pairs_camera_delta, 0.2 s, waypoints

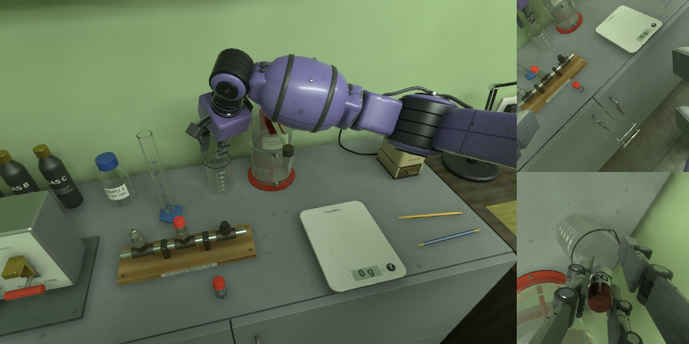R -101 -62 751, -22 44 87, -52 -81 27, 21. L -25 165 198, 24 -2 97, 92 32 -22, 128. Camera 1456, -3 -75 -66

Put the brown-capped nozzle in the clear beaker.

R: position x=-8 y=+15 z=+28 rotation rx=+0.0 ry=-0.3 rz=-0.4 grip=-21 | L: position x=+0 y=+0 z=+0
